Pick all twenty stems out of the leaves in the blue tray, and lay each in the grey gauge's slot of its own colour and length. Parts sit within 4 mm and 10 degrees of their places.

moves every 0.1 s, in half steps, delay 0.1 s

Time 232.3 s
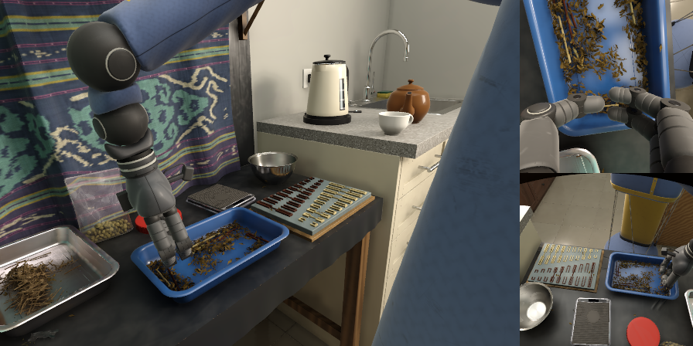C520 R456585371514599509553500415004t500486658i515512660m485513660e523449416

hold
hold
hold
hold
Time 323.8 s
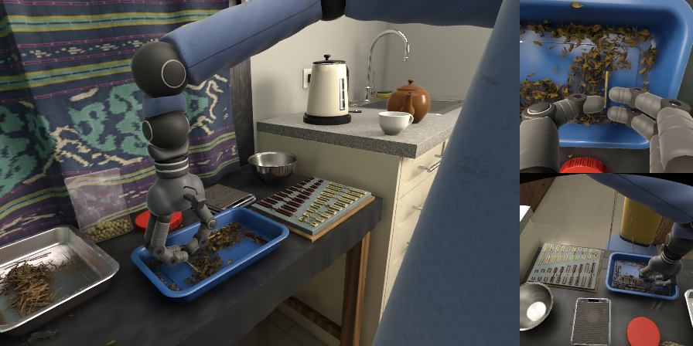C520 R459594379500600500427500432004t500486658i515513660m485513660e541466436

R501510498
R501506498
hold
hold
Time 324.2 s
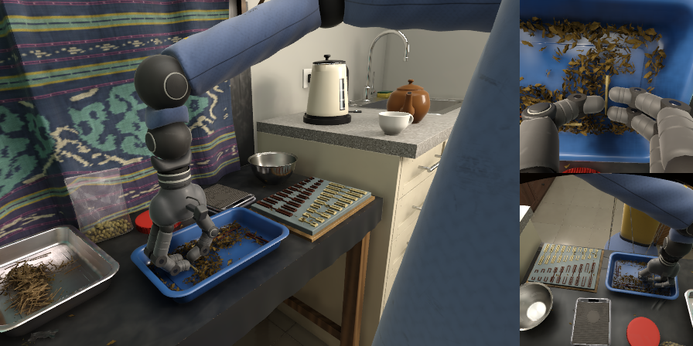C520 R460597379500600500427500432004t500486658i515513660m485513660e541468436

Rt500504500i500496500m500496500
Ri500495500m500495500
Rt500504500m500495500
Rt500504500i500495500m500495500
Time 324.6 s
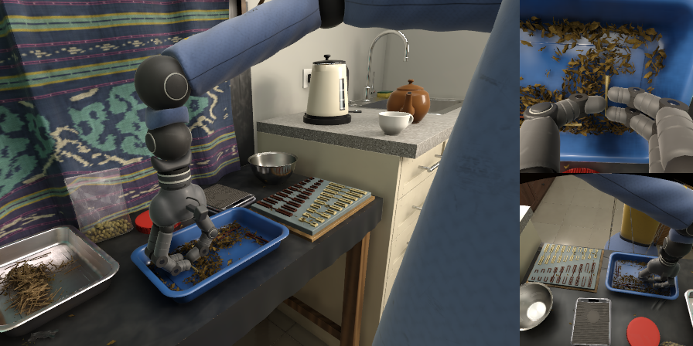C520 R460597379500600500427500432000t500489658i515510660m485510660e541468436

Rt500500499i500499500m500499500
Rt500502499i500498499m500498499
Rt500505497i500496498m500496498
Ri500496498m500496498
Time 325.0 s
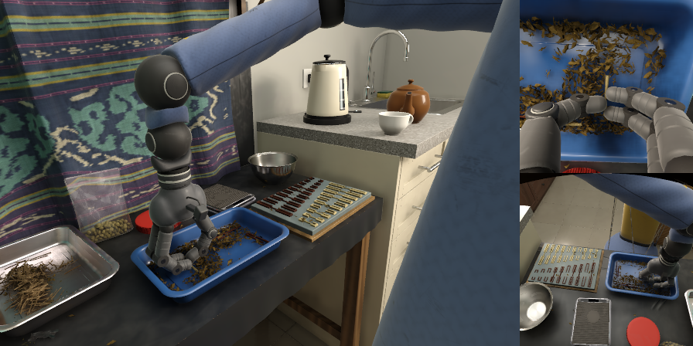C520 R460597379500600500427500432000t500489659i515508660m485508661e541468436

hold
hold
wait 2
R498482499t500504498i500497498
R503464500m500497498e507472498
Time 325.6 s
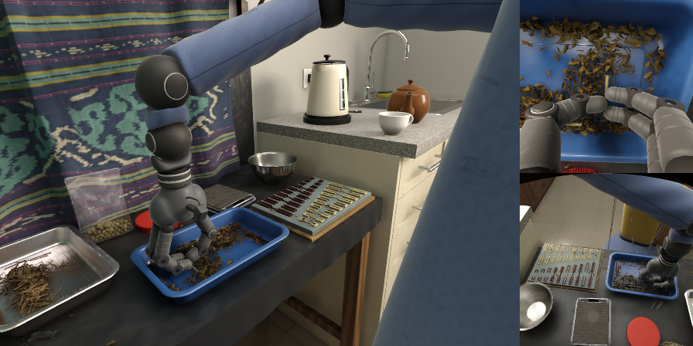C520 R460597379500600500427500432000t500489659i515508660m485508660e541468436

R515442507t500503498
R534432519502498501500
R566444536503498502500i500498499m500497499
R593468553503498502500e600472548
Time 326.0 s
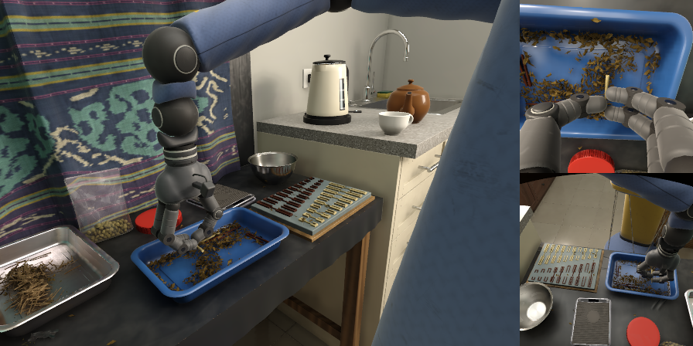C520 R464585382499600501427500431000t500489659i515508660m485508660e546460438

R609482562503500502500e614478552
R607484564505500504500m500498499e620482548
R607486564505498504500e622490542
R609492562503498502500t500502499e624496536
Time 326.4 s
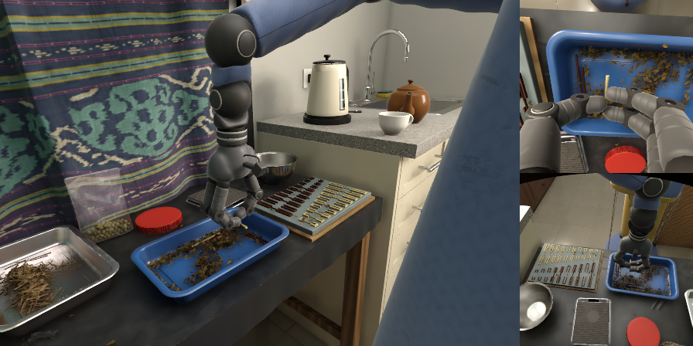C520 R487581396495600504428499431000t500489659i515508660m485508661e569454448

R609498562503498502500e632494533
R609502562503500502500
R607506564506500502500
R607510561506498502500e636518518
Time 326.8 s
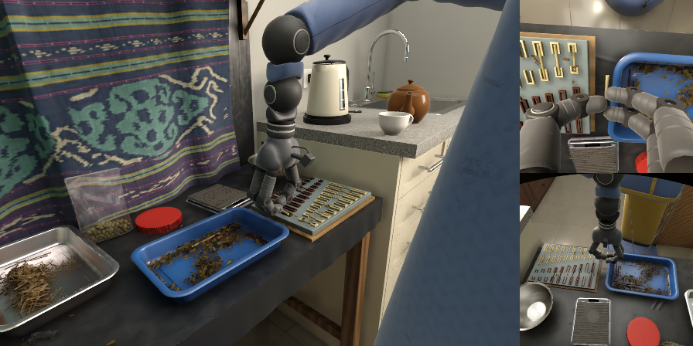C520 R510582410492600506428499430000t500489659i515508660m485508661e597453455

R600512558504498501500e629516510
R589510552503500502500e623516502
R566506536503500502500
R541502522
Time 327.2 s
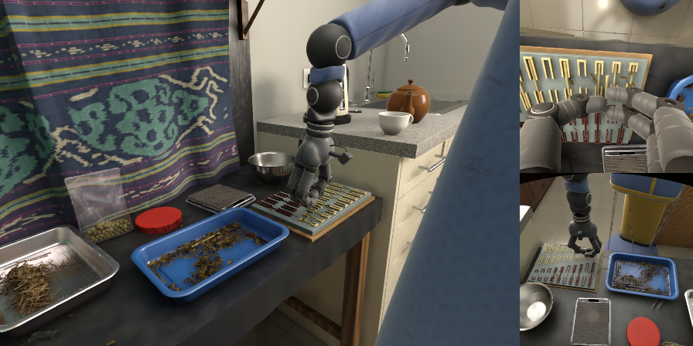C520 R530584422490599509429499429000t500489659i515508660m485508661e625456457

R518500509
hold
R498498499
hold
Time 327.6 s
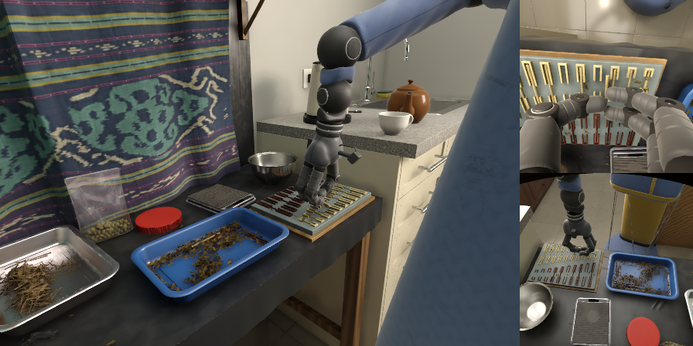C520 R534585424489599509429499429000t500489659i515508660m485508661e633457457

hold
hold
R505502504503500500500
R510508510
R511518511
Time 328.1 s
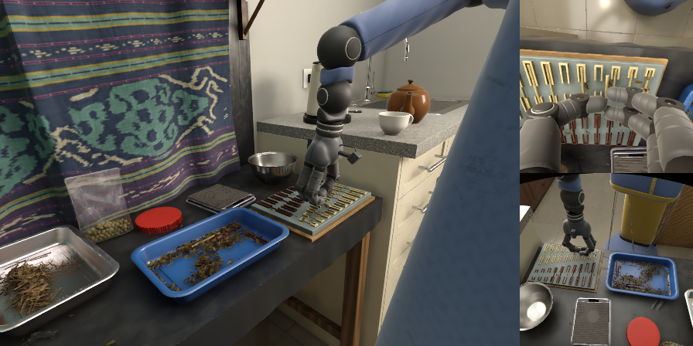C520 R535585425490599510429500429000t500489659i515508660m485508661e633458457

R509524507
R507518501
R505508497
R502500494
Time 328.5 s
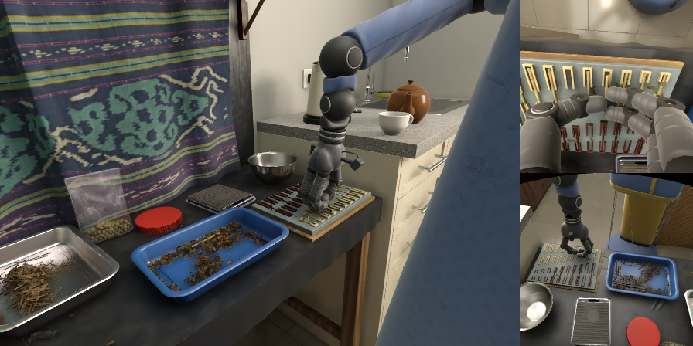C520 R537590427490599510429500429000t500489659i515508660m485508661e635461457

R502498494
R501498496
hold
hold
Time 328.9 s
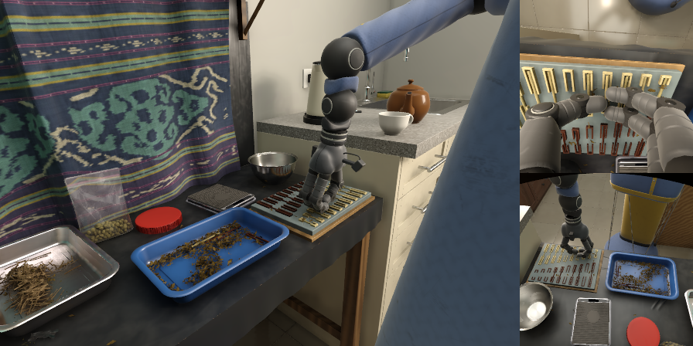C520 R537590426490599510429500429000t500489659i515508660m485508661e636462458

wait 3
Rt500501499i500499499m500499499
Rt500501500i500499500m500499500
Rt500498500i500502500m500502500
Rt500497500i500503500m500503500
Rt500496500i500504500m500504500
Rt500498500m500504500
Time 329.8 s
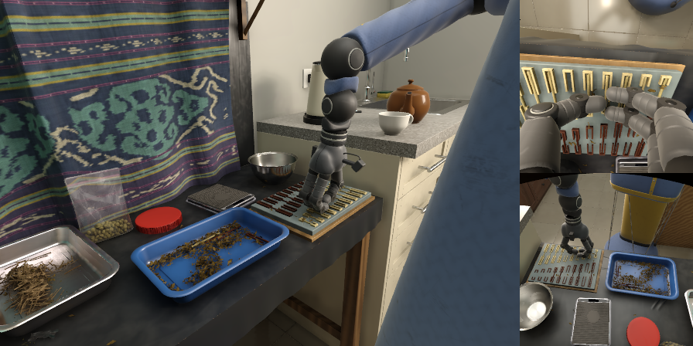C520 R537590426490599510429500429000t500488659i515510660m485509661e636462458

Rm500502500
hold
hold
hold
R495482496e502486497
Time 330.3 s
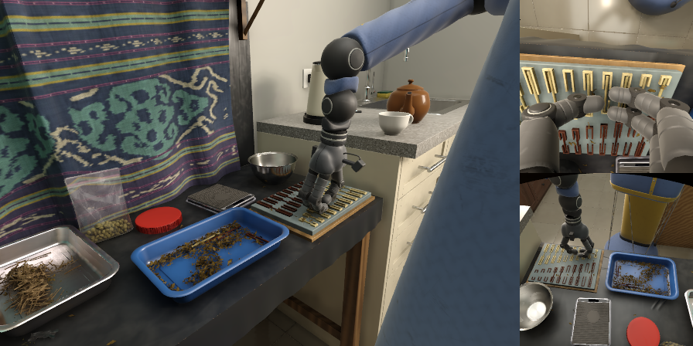C520 R537590426490599510429500429004t500486659i515512661m485513661e636462458

R488470493
R459466481497498495500
R428472469492498491500
R400476459489498489500e376478499
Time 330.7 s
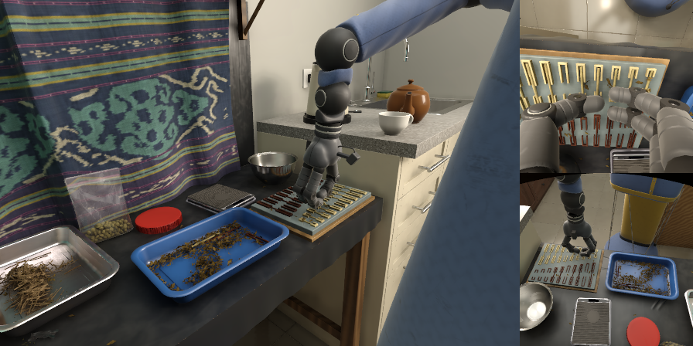C520 R532585424491599509430500429004t500486659i515512661m485513661e631457457

R391480455489498489500e364480492
R385486453488496486500
R386492451487496487500
R384502450487498487500e362514478
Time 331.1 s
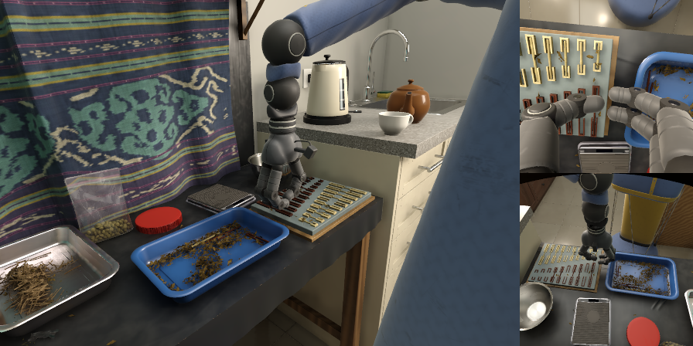C520 R509582415501600500431501427004t500486659i515512661m485513661e602453456

R387510452489498489500e369518473
R395512456490498490500e377524469
R408512461489498491500e398526471
R432510470492498494500
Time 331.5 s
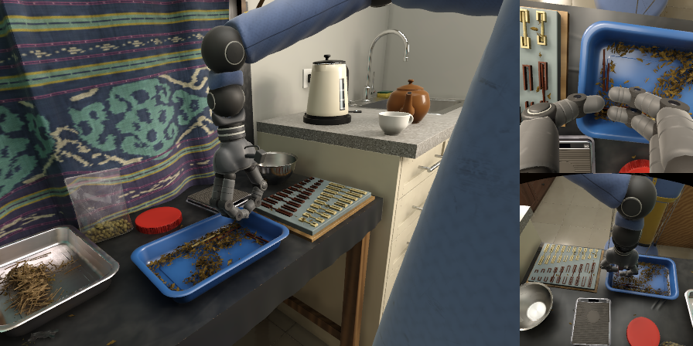C520 R486584405510599491432501426004t500486659i515512661m485513661e573456450

R458506479497498498500
R480500490
R495498496500500500500
hold
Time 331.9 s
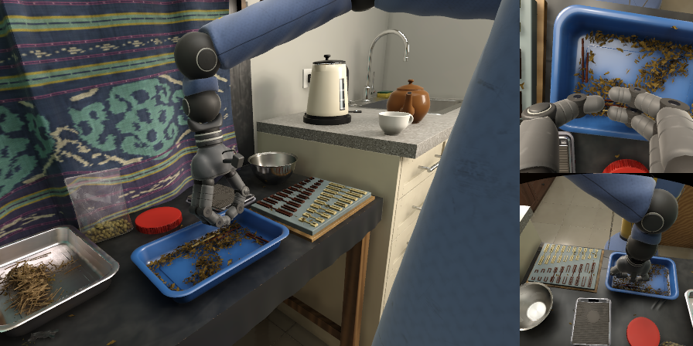C520 R478585402513599489433500426004t500486659i515512661m485513661e562459446

R500500497
hold
hold
hold
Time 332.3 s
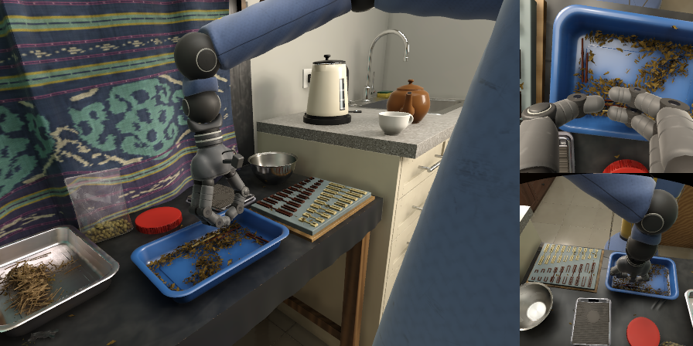C520 R478586401513598489433500426004t500486659i515512661m485513661e561459446

hold
hold
hold
hold
R502508501
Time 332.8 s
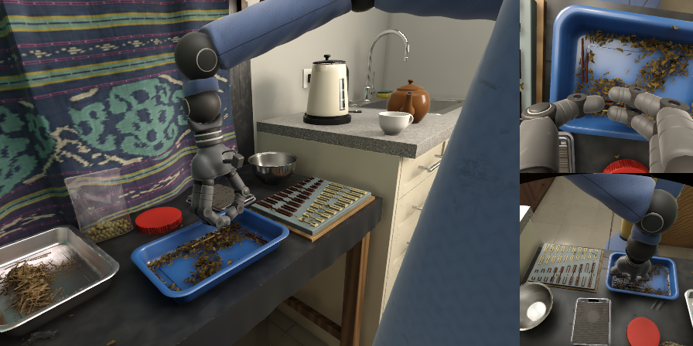C520 R478585402513599489433500426004t500486659i515512661m485513661e562459446

R503520505
R505534507
R505542507
R503536502
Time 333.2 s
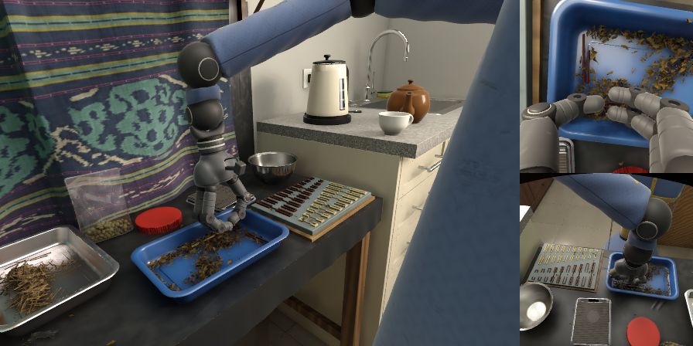C520 R479591403513598488433500426004t500486659i515512661m485513661e562462447

R501522498
R500510497502500501500
R500506497
Rm500501500
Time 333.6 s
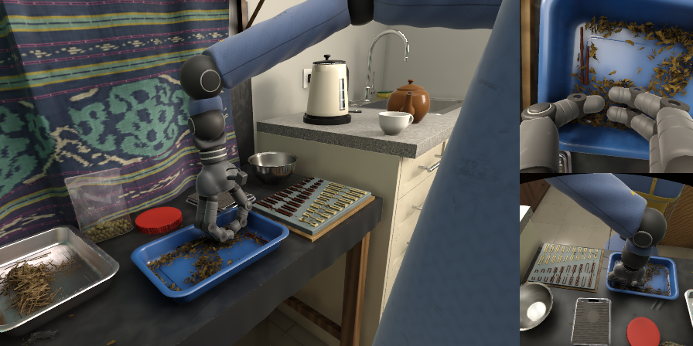C520 R479596403513599489433500426004t500486659i515512661m485512660e561466447

R501502496
R501502493
R501500486m500502502e494500498
R501500476e492498497
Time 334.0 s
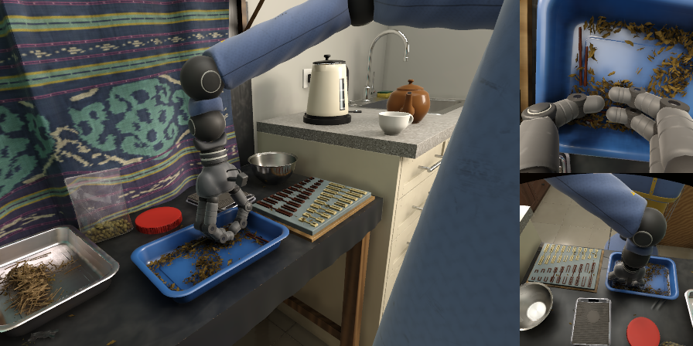C520 R479596403512599489433500426003t500486659i515512661m485511658e561466447

R502500468m500503503
R503500464
R503500464m500503503
R503500464
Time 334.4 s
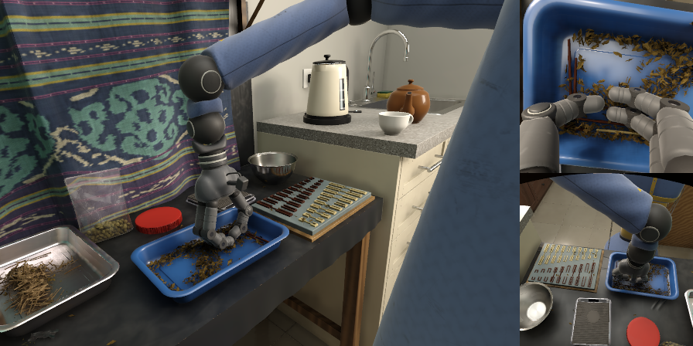C520 R480596396512599489433500426004t500486659i515512661m485511659e560466446

R502500466m500504504
R502500471
R500500480
R495502493
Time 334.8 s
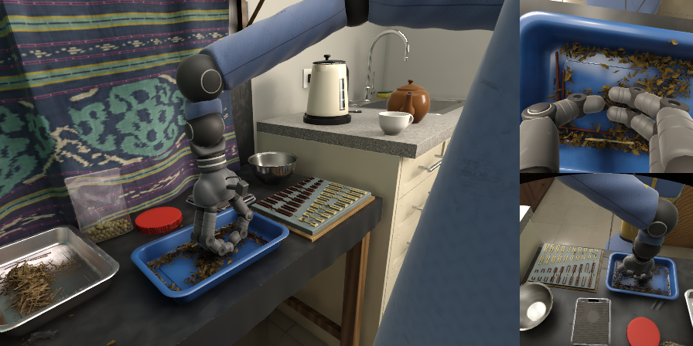C520 R480596391512599489433500426004t500486659i515512661m485512660e558467446

R489502504
R489500507
R493498505
R497486500m500501500
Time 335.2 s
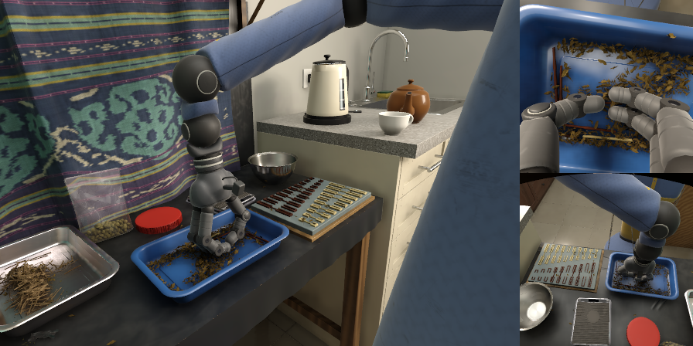C520 R478596391512599489433500426005t500486659i515512661m485514662e557467445

R498472499500496500500m500500499
R497466495503474502500m500499498e490462487
R492468491503448505500m500498498e477452477
R487478487505428507500e469450471
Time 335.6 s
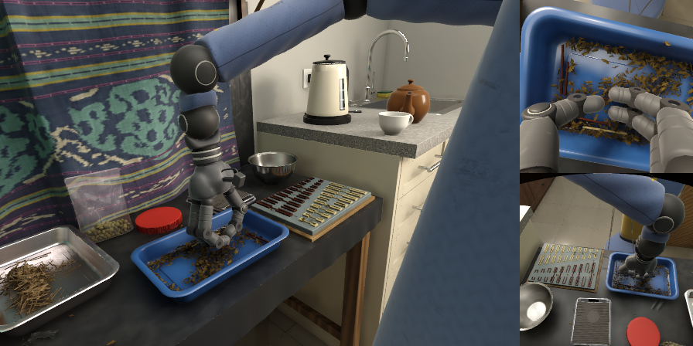C520 R478591391512599491443500418005t500486659i515512661m485514661e556463444

R489486489504416508500e471458472
R487490487501412508500e479460476
R489490489501412508500
R489490489500412510500
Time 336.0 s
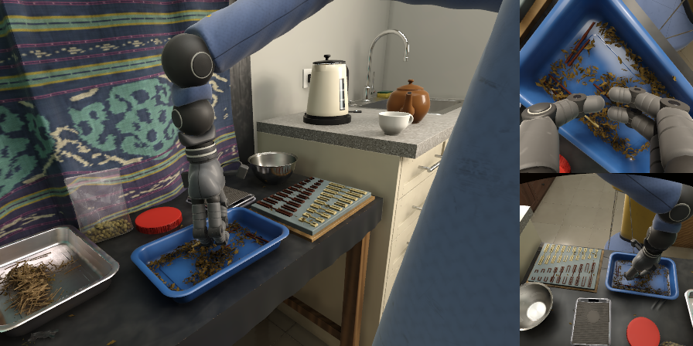C520 R476589390510600499492500400004t500486659i515512661m485513660e551453438

R489488489498412509500
R490492490497418508500e507474495
R492494491495428506500e508476496
R493494492496448505500
